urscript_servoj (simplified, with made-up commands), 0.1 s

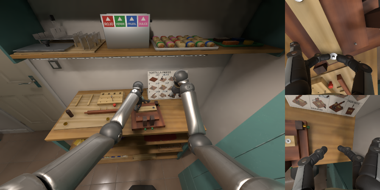R joints 40 6 -5 88 -18 -109 94, 698 -270 230, 33 -21 -92, 17 -94 28, 27, tips 0 -23 145, 23 101 130, 0 22 147, -23 101 131. L joints 49 -15 -13 46 6 -99 -10, 684 30 90, -3 0 -100, -91 41 3, 13, tips 0 18 129, 23 -91 139, 0 -13 132, -23 -91 139. Torso joints 851. Base. Head 0 41. Camera 141 -1 725, 75 0 -66, 0 -100 0
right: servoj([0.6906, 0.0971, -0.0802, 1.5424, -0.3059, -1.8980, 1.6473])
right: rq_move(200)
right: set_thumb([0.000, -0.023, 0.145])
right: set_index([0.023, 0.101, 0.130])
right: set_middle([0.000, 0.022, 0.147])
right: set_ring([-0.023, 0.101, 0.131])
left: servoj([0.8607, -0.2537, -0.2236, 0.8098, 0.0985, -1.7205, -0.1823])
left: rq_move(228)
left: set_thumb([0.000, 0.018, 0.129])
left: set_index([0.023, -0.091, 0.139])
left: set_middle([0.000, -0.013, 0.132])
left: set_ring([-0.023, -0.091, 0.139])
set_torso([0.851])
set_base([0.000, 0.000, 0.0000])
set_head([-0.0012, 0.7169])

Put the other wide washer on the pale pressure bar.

right: set_thumb([0.000, -0.024, 0.145])
right: set_index([0.023, 0.103, 0.129])
right: set_ring([-0.023, 0.103, 0.128])
left: servoj([0.8610, -0.2538, -0.2235, 0.8083, 0.0984, -1.7201, -0.1823])
left: rq_move(232)
left: set_thumb([0.000, 0.019, 0.129])
left: set_index([0.023, -0.092, 0.139])
left: set_middle([0.000, -0.012, 0.132])
left: set_ring([-0.023, -0.090, 0.139])
set_base([0.000, 0.000, -0.0001])
